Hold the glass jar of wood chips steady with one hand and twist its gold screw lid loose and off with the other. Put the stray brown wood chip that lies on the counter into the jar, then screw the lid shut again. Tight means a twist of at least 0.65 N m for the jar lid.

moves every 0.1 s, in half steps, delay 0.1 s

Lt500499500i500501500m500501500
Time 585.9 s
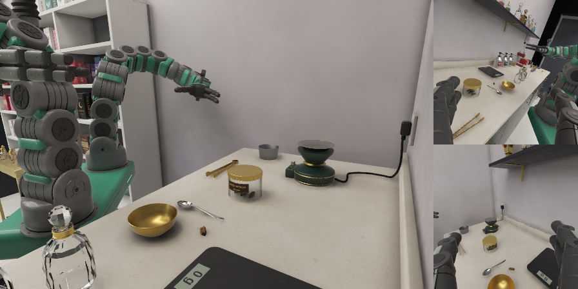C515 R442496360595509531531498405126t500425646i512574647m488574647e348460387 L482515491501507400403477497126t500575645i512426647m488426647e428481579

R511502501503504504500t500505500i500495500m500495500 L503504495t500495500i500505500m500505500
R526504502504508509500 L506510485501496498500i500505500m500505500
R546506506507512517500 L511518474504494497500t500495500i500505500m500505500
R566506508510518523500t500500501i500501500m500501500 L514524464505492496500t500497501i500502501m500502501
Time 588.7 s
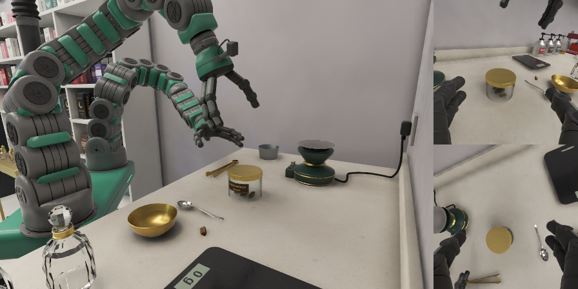C515 R511521397538592488428521434117t500432645i512567647m488567647e435458446 L502550443538522410409495460118t500568645i512433647m488433647e449507557

R519536550513520523500e544500489 L509532466504494497500e532502460
R515538544511518522500e542498484 L509532471504494497500e540464442
R516540538512516520500 L513530475504492497500e543440423
R517546536514518521500 L517534475505492496500e542454420
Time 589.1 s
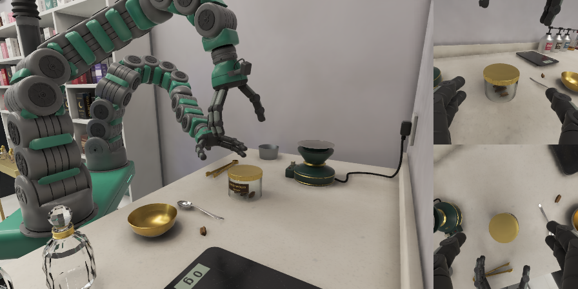C515 R514529408520598491416512446117t500432645i512567647m488567647e444458445 L504557436543523413411498455118t500568645i512433647m488433647e455507548

R515560532514520525500e561510466 L519538472504494497500
R510560523512520524500e556508462 L516536474501496498500
R507550513511514517500 L510530481
R503530504506508510500 L506518489
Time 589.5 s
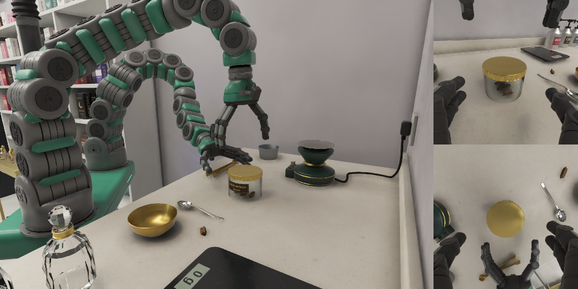C515 R517539414504600497409503458117t500432645i512567647m488567647e456461439 L507564431546525415412500453118t500568645i512433647m488433647e463502534

hold
R500502500502502501500
hold
Rt500502500i500499500m500499500 Lt500498500i500501500m500501500
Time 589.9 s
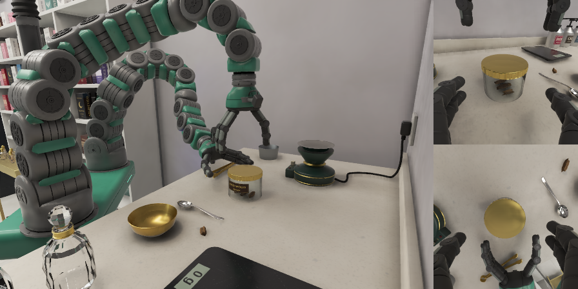C515 R517543414500600500408500462117t500432645i512567647m488567647e459462437 L508566430546524415412500452118t500568645i512433647m488433647e465504532

R501508498500502500500t500506500i500495500m500495500 L503506495t500493500i500505500m500505500
R501520498500508500500 L509512487t500494500
R501536498500516500500i500495500m500495500 L516520474i500504500m500504500
R501546498500522500500t500502500i500496500m500495500 L523524465i500504500m500504500
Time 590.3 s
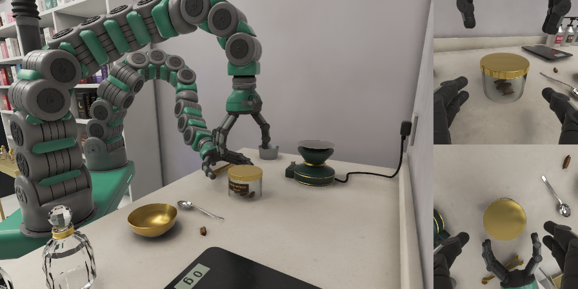C515 R517546414500600500406500466107t500438645i512562647m488562647e460463437 L509568428546524415412500452108t500562646i512438647m488438647e467505531

R501552498498524499500i500495500m500495500e510520503 L527524458t500499500i500504500m500504500
R500556500500524500500t500502500i500495500m500495500e510518503 L527522453t500498500i500504500m500504500
R500548500500520500500t500503500i500495500m500495500 L522516457t500497500i500504500m500504500
R500536500500516500500t500503500i500495500m500495500 L517508468t500497500i500504500m500504500
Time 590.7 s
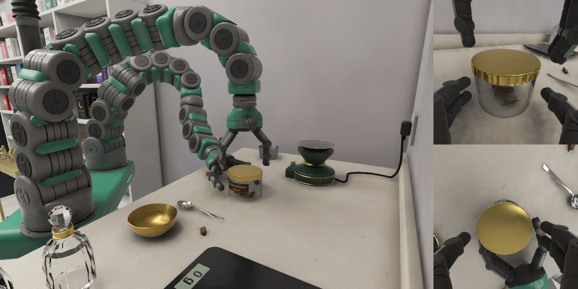C515 R517558414500600500402500482100t500440646i512557647m488557647e462467438 L515573419546525415412500453101t500560646i512442647m488442647e472508521

R500522500t500503500i500495500m500495500 L511502483t500497500i500504500m500504500
Rt500503500i500495500m500495500 L504500493t500497500i500505500m500505500
Rt500504500i500495500m500495500 L501500498t500497500i500505500m500505500
Rt500504500i500495500m500495500 Lt500497500i500500499m500505500
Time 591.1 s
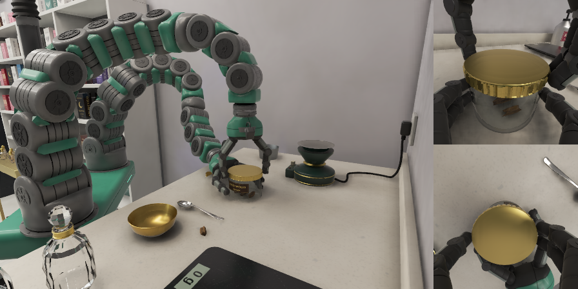C515 R517561414500600500401500487092t500443646i512552647m488552647e463470438 L517574416546524415412500452094t500557646i512446647m488446647e474509516

Rt500504500i500495500m500499500 Lt500497500i500499500m500500499
Rt500507500i500494500m500494500 Lt500496500m500499500
R500500500500502500500t500520500i500485500m500484500 Lt500496500
Rt500531497i500476498m500475498 Lt500499500
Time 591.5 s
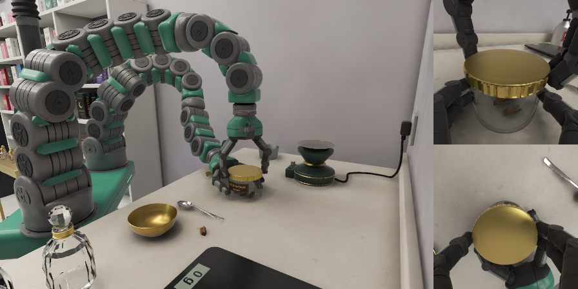C515 R517561414500600500401500487087t500446645i512550646m488550646e463470438 L517574415546524415412500452090t500553645i512446646m488447646e474509516

Rt500533497i500475498m500474498 Lt500493501i500508501m500509501
Rt500535495i500473497m500472497 Lt500480499i500518500m500519500
Lt500468496i500526499m500527498
Lt500467496i500525499
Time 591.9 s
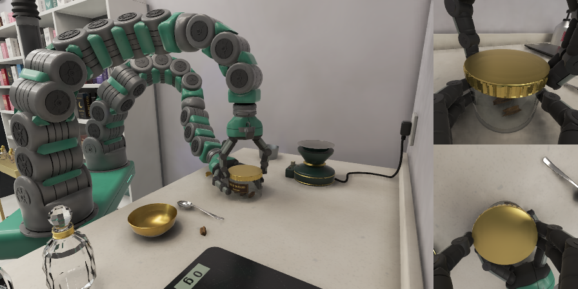C515 R517561414500600500401500488084t500447645i512548647m488549647e463470438 L517574416546524415412500452086t500551646i512448647m488449647e474509516

Lt500467495i500526498m500526498
R500502500500496500500
R500504500500490500500
R502504501500466500500
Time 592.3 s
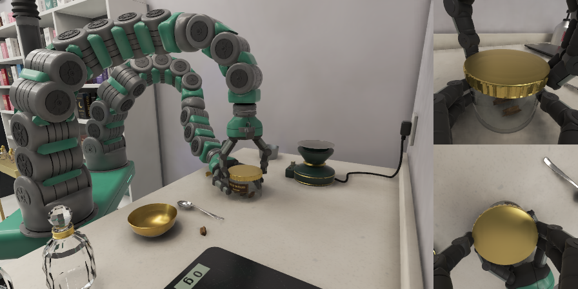C515 R517561414500600500401500486083t500448645i512548647m488549647e463470438 L517574416546524415412500452085t500551646i512448647m488449647e474509516

R500504500500438500500
R501504498498412499500
R501502498499394497500
R501500498501402498500
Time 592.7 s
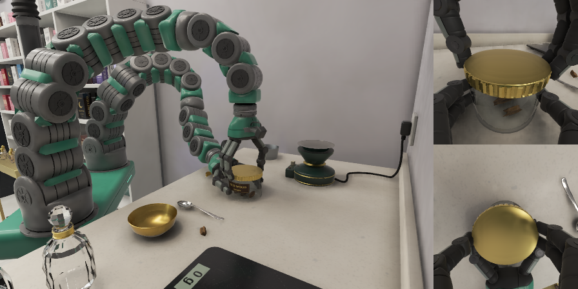C515 R517562414499600500412500452083t500448645i512548647m488548647e464468437 L517574416548525416413500450085t500551646i512449647m488450646e474509515

R500500500500422500500
R500500500500452500500e500498500
hold
hold
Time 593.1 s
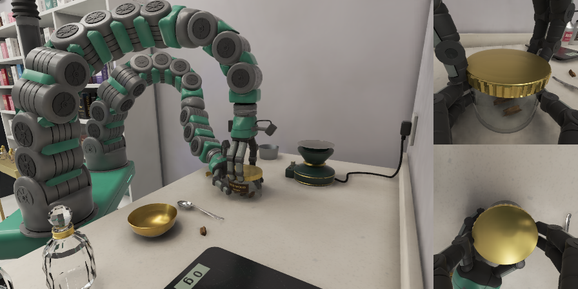C515 R518561414500600500451500413083t500448645i512548647m488549647e464466435 L517574416547525415412500452085t500551646i512449647m488450646e474509516

R500502500500496500500
R500500500500474500500
R500500500501444498500
R502500501501418498500
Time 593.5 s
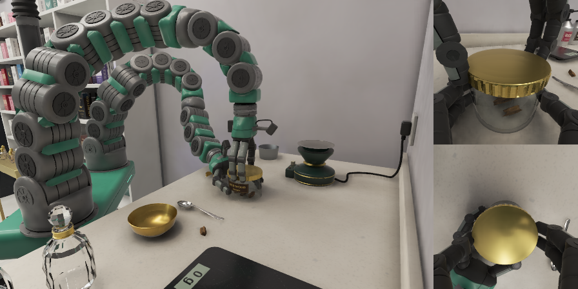C515 R517561414500600500463500407083t500448645i512548647m488549647e464466435 L517574416547525415412500452085t500551646i512449647m488450646e474509516

R503500499500404500500
R503500499500398500500
R502500501500396500500
R502500501500396500500
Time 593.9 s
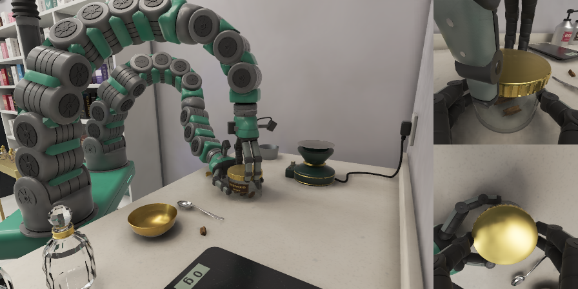C515 R518561414500600500522500402083t500448645i512548647m488548647e464462431 L517574415547524415412500452085t500551646i512449647m488450646e474509516

R502500501500396500500
R502500501500396500500
R500500500500398500500
R500500500500398500500e503488477
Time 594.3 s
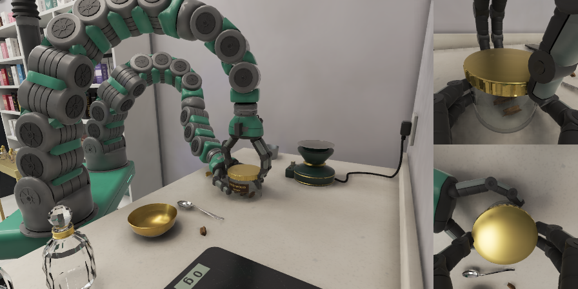C515 R518561414500600500588500452083t500448645i512548647m488548647e465459427 L517574416547524415412500452085t500551646i512449647m488450646e474509516

R500500500500396500500e503490477
R500500500500396500500e503490472
R500500500500396500500e504490471
R500500500500398500500
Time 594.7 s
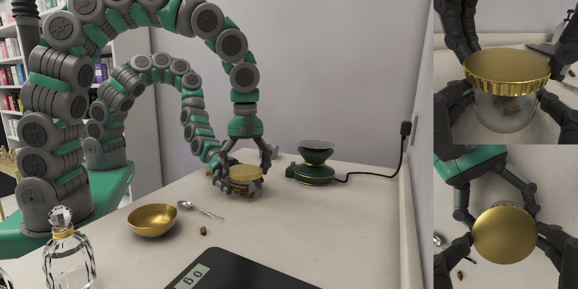C515 R518561414500600500597500526083t500448645i512548647m488548647e465456421 L517574415547524415412500452085t500551646i512449647m488450646e474509516

R500500500500398500500
R500500500500396500500
R500500500499396502500
R500500500499396502500
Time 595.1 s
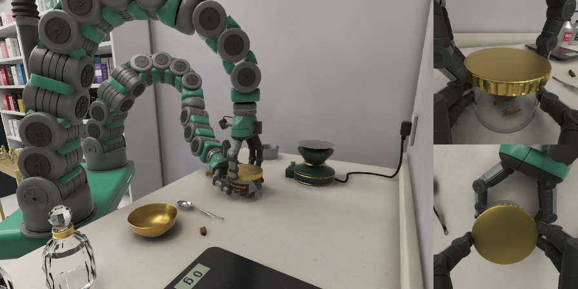C515 R518561414500600500553499585083t500448645i512548647m488548647e465455414 L517574416547524415412500452085t500551646i512449647m488450646e474509516

R500500500500396500500
R500500500500398500500
R500500500500398500500
R501500498498396499500
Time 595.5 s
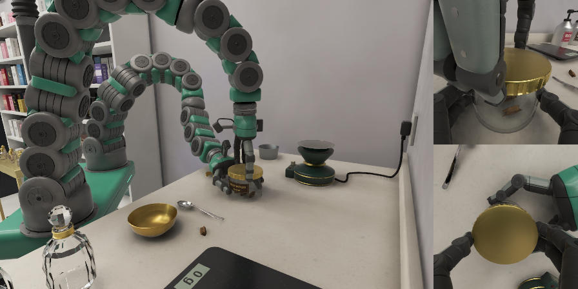C515 R518561414500600500481500598083t500448645i512548647m488548647e466455407 L517574416547524415412500452085t500551646i512449647m488450646e474509516

R499500497498398499500
R501496498500428500500
R500492500500468500500
R500490500
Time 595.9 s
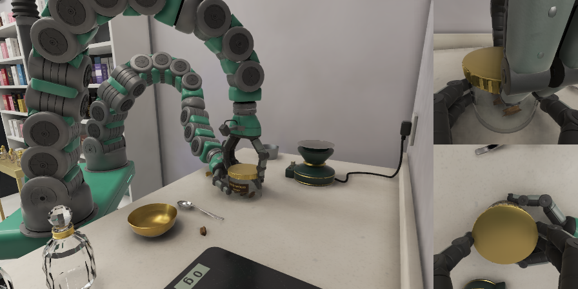C515 R517560414500600501428500570083t500448645i512548647m488549647e466456401 L517574416546524415412500452085t500551646i512449647m488450646e474509516

R500488500
R500488500
R498488499
R498490499
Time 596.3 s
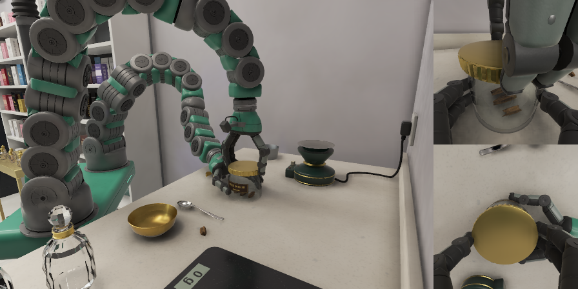C515 R518558414500600500428500569083t500448645i512548647m488549647e465455400 L517574416546524415412500452085t500551646i512449647m488450647e474509516

hold
hold
hold
R503492490500508500500t500532496i500475497m500475497
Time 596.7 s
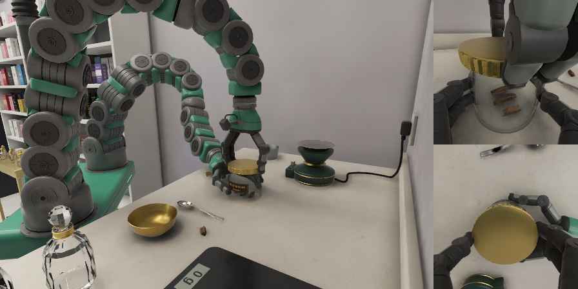C515 R517557414500600500428500569083t500448645i512548647m488549647e465455400 L517574416546524415412500452085t500551646i512449647m488450647e474509516

R505484478500516500500t500528498i500478498m500478498e496492498
R510486460500526500500t500525498i500480498m500480498
R514494444500534500500t500523499i500481499m500481499
R516500434500538500500t500521499i500482499m500482499
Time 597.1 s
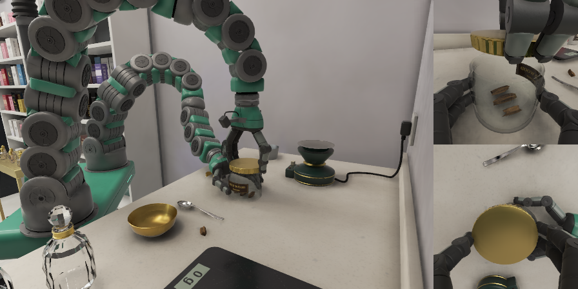C515 R519555408500600500438500579084t500448645i512548647m488549647e464454399 L517574416546524415412500452085t500551646i512449647m488450647e474509516

R516504431500540500500t500520500i500483499m500483499
R515508433500540500500i500484499
R515514438498538499500t500520500m500484499
R514522439498538499500i500485499
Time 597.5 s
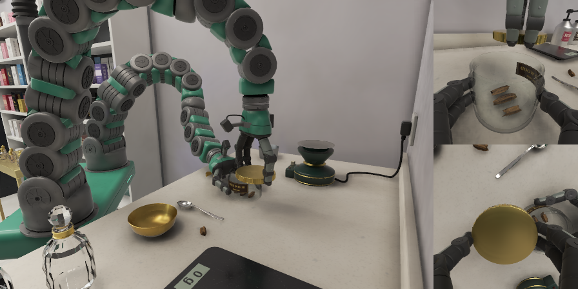C515 R522556394500600501463499593084t500447645i512548647m488548646e466455391 L517574416546524415412500452085t500551646i512449647m488450647e474509516

R512530443500538500500t500519499m500485499
R510542451500538500500
R508552463498538499500
R504556475497534501500t500519500
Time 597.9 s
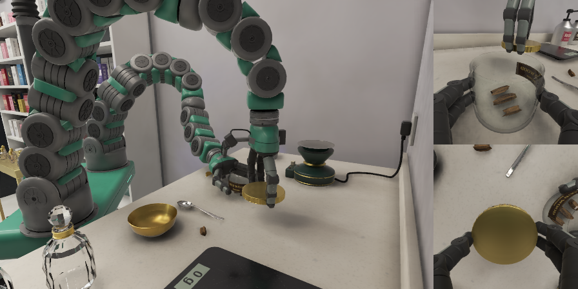C515 R525563383500600501491499600084t500447645i512548647m488548646e470459385 L517574416546524415412500452085t500551646i512449647m488450647e474509516

R502554483500528500500
R502544492500516500500
R501530498
R502520501
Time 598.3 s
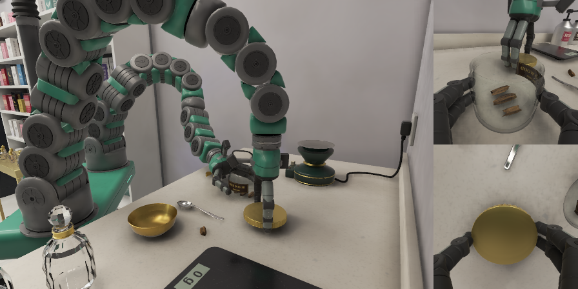C515 R525574380499600500508500600084t500446645i512548646m488548646e475465383 L517574416546524415412500452085t500551646i512449647m488450647e474509516

R501512498499500497500
R501506498
hold
hold
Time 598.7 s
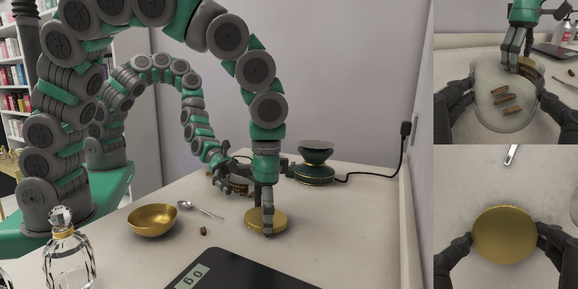C515 R525576379500600500508500600084t500446645i512548646m488548646e476466383 L517574416546524415412500452085t500551646i512449647m488450647e474509516

R500500500t500510500i500493500m500493500
R500498500t500501500i500500501m500500501
Rt500499500i500501500m500501500
R499494502t500498500i500501500m500501500
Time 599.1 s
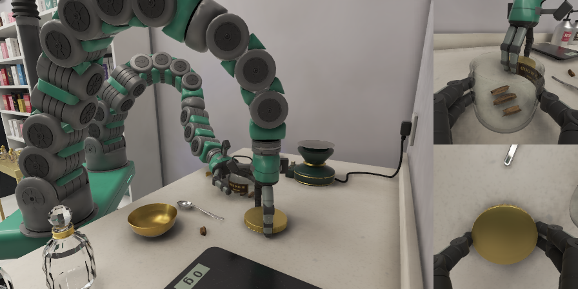C515 R525576379500600500508500600087t500445645i512550647m488550647e476466383 L517574416546524415412500452085t500551646i512449647m488450647e474509516

R499488502t500498500i500501500m500501500
R500480500t500498500i500502500m500502500
R501466498t500493500i500509500m500508500
R502458501t500495500m500508500
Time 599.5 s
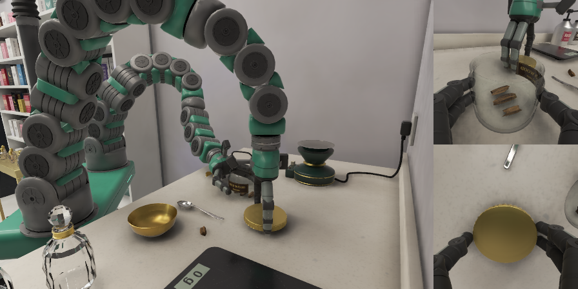C515 R525573380500600500508500600091t500443645i512551647m488551647e475465383 L517574416546524415412500452085t500551646i512449647m488450647e474509516

R502470501t500497500
Rt500501500
hold
hold
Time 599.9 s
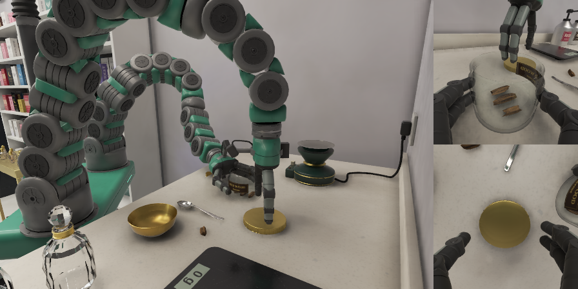C515 R525567380500600500508500600102t500439645i512559647m488558647e473462384 L517574416546524415412500452085t500551646i512449647m488450647e474509516

R498492499500508500500t500505500i500497500m500498500
R496484500500516500500t500511500i500492500m500492500
R486478497500526500500t500512500i500488500m500488500
R478476495502534501500t500509500i500488500m500488500
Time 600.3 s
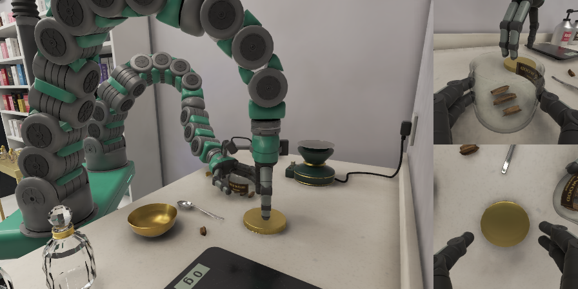C515 R524565379500600500515500599090t500447645i512554647m488554647e472461384 L517574416546524415412500452085t500551646i512449647m488450647e474509516

R472478492502538501500t500505500i500488500m500488500
R468484492500538500500t500504500i500488500m500488500
R463488492500538500500t500504500i500488500m500488500
R464488490500538500500t500507500i500494500m500490500
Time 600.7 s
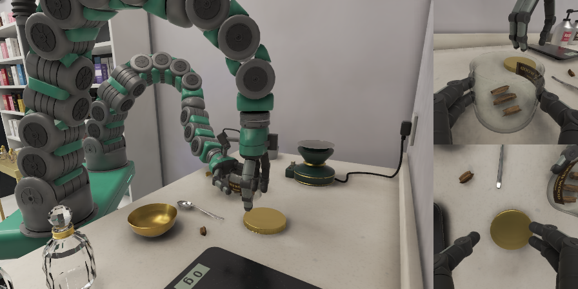C515 R518561378500600500542500591068t500454645i512540647m488540647e466457385 L517574416546524415412500452085t500551646i512449647m488450647e474509516

R462492491499538502500t500508500i500495500m500495500
R462496491499538502500t500511500i500496500m500497500
R462498491502538501500t500503500i500496500m500497500
R462496491502538501500t500501500i500498500m500498500
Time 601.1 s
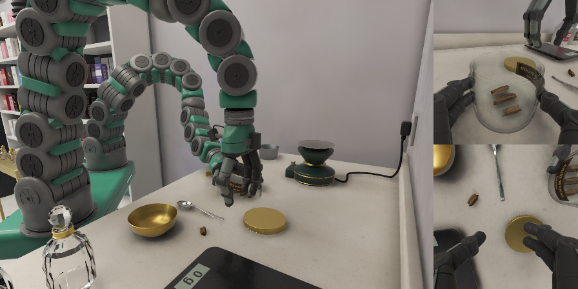C515 R510560376500600500565500576052t500464645i512533647m488533647e460454386 L517574416546524415412500452085t500551646i512449647m488450647e474509516

R462496491500536500500t500501500m500499500
R462498491499536502500t500507499i500496499m500496499
R462502491501538503500t500502500i500499500m500500499e480494517
R463502492500538500500t500502500i500498500m500499500e480494517
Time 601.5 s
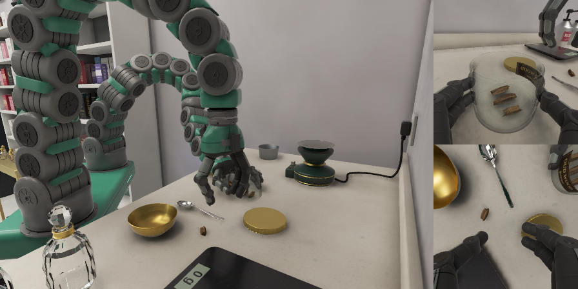C515 R502559374500600500583500555046t500467645i512530646m488530646e454451387 L517574416546524415412500452085t500551646i512449647m488450647e474509516

R464504490500538500500i500502500m500502500
R463508492500538500500i500501500
R465514493500538500500m500501500
R471520494500536500500
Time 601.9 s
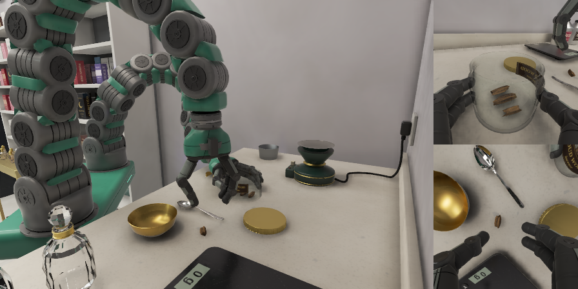C515 R494561373501600500596500529046t500467645i512531646m488531646e449450390 L517574416546524415412500452085t500551646i512449647m488450647e474509516

R482520495502530501500
R492518498501522503500
R498512499
hold
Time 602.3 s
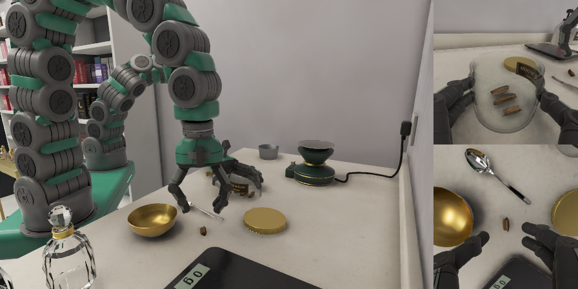C515 R491565372500600500600500510046t500467645i512531646m488531646e448452391 L517574416546524415412500452085t500551646i512449647m488450647e474509516

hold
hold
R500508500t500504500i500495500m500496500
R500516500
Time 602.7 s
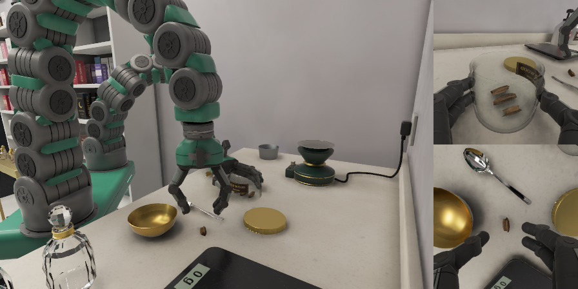C515 R491565372500600500599500510046t500467645i512531646m488531646e449452391 L517574416546524415412500452085t500551646i512449647m488450647e474509516

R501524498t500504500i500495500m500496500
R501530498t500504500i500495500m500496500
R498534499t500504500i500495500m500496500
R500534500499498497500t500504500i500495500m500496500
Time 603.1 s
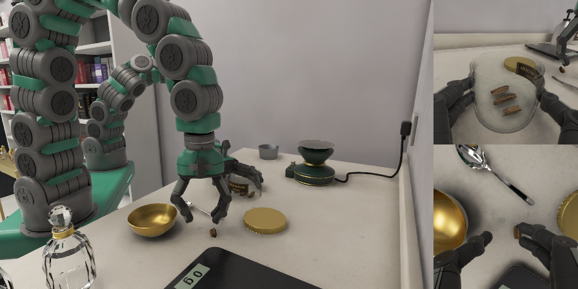C515 R491571372499600500599501510035t500473645i512525646m488526646e452455390 L517574416546524415412500452085t500551646i512449647m488450647e474509516

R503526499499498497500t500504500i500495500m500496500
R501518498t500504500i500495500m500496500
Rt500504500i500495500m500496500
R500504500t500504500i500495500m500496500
